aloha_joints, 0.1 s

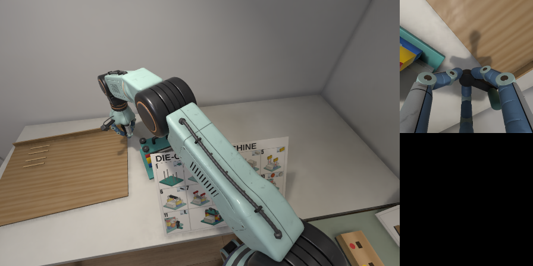R joints -3 56 51 4 63 5, 668 45 95, 5 7 -100, 100 -8 5, 18, tips 0 -15 146, 14 9 146, -17 10 146. Torso joints 273. Base. Head -39 48. Camera 32 157 722, 52 -42 -74, -63 -78 0
[-0.046, 0.971, 0.882, 0.062, 1.096, 0.094, 0.13, 0.000, -0.015, 0.146, 0.014, 0.009, 0.146, -0.017, 0.010, 0.146, 0.273, 0.000, 0.000, 0.000, -0.681, 0.838]

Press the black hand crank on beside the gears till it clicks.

[-0.046, 0.969, 0.885, 0.061, 1.095, 0.094, 0.02, 0.000, 0.001, 0.137, -0.008, -0.002, 0.133, 0.006, -0.004, 0.131, 0.273, 0.000, 0.000, -0.001, -0.678, 0.838]
